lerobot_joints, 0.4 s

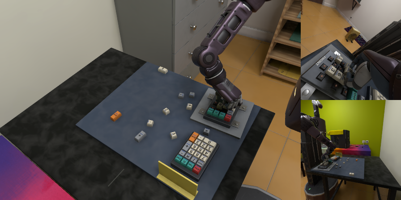R joints 70 47 -121 105 97 -70 -128, 265 -208 65, 0 1 -100, -100 -2 0, 7, tips 14 24 90, 15 50 92, 6 37 58, -8 35 51, -18 34 47. Torso joints 656. Base. Camera 152 353 665, 43 -54 -72, -82 -56 -6
{"j1.pos": 69.9, "j2.pos": 47.4, "j3.pos": -120.9, "j4.pos": 104.9, "j5.pos": 96.6, "j6.pos": -70.3, "j7.pos": -127.9, "grip.pos": 9, "thumb_x.pos": 14.3, "thumb_y.pos": 23.7, "thumb_z.pos": 90.4, "index_x.pos": 15.1, "index_y.pos": 49.7, "index_z.pos": 91.8, "middle_x.pos": 5.6, "middle_y.pos": 36.9, "middle_z.pos": 57.5, "ring_x.pos": -8.0, "ring_y.pos": 34.9, "ring_z.pos": 51.4, "little_x.pos": -18.0, "little_y.pos": 34.0, "little_z.pos": 46.5, "t1.pos": 656.1, "forward.pos": 0.0, "left.pos": 0.0, "turn_left.pos": 0.0}

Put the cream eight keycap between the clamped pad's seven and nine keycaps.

{"j1.pos": 69.0, "j2.pos": 47.0, "j3.pos": -120.8, "j4.pos": 103.7, "j5.pos": 96.5, "j6.pos": -69.6, "j7.pos": -128.3, "grip.pos": 6, "thumb_x.pos": 14.3, "thumb_y.pos": 24.7, "thumb_z.pos": 90.2, "index_x.pos": 15.5, "index_y.pos": 46.5, "index_z.pos": 90.3, "middle_x.pos": 5.6, "middle_y.pos": 36.9, "middle_z.pos": 57.7, "ring_x.pos": -8.0, "ring_y.pos": 34.9, "ring_z.pos": 51.3, "little_x.pos": -17.8, "little_y.pos": 34.1, "little_z.pos": 46.6, "t1.pos": 656.2, "forward.pos": 0.0, "left.pos": 0.0, "turn_left.pos": 0.0}
